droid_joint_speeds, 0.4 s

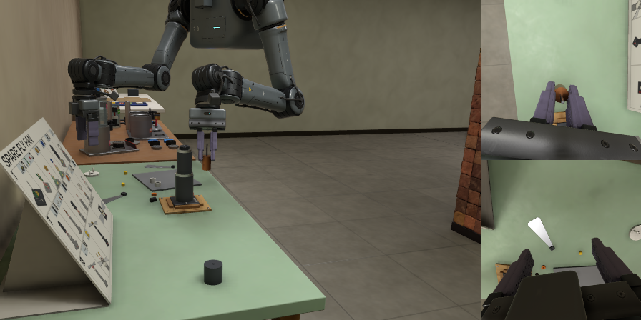R joints 29 -15 -25 67 1 -100 27, 541 22 187, 0 0 -100, 0 -100 0, 94. L joints -16 10 15 121 0 -94 -135, 367 428 193, 19 28 -94, 82 -57 0, 21. Torso joints 553. Base. Camera 960 1319 438, -60 -76 -23, -79 61 3

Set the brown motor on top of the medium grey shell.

[0.00, 0.00, 0.00, 0.01, 0.00, -0.01, 0.00, 0.00, -0.14, 0.35, -0.66, 0.46, -0.01, -0.30, 0.62, 1.00, -0.002, 0.000, 0.000, 0.000]
